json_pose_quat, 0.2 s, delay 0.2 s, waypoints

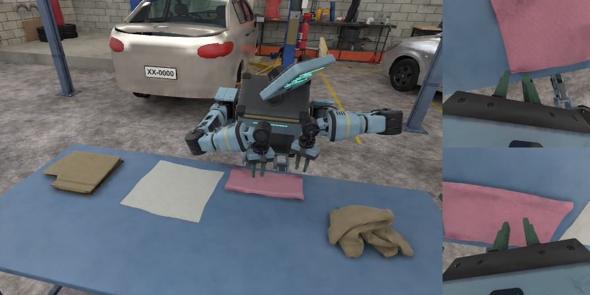R 456 -27 893, -1 -1 -100, 41 -91 0, 29. L 356 163 890, -1 0 -100, -44 -90 1, 27. Base. Camera 1420 1 1588, -84 -17 -51, -21 98 2
{"right": {"position": [0.456, -0.027, 0.893], "rotation": [0.002, 0.978, 0.207, -0.006], "gripper": 0.029}, "left": {"position": [0.356, 0.163, 0.890], "rotation": [0.002, 0.974, -0.225, -0.005], "gripper": 0.027}, "base": [0.000, 0.000, 0.000]}

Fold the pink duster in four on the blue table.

{"right": {"position": [0.465, -0.007, 0.888], "rotation": [0.002, 0.987, 0.159, -0.004]}, "left": {"position": [0.356, 0.163, 0.887], "rotation": [0.002, 0.982, -0.190, -0.005]}}
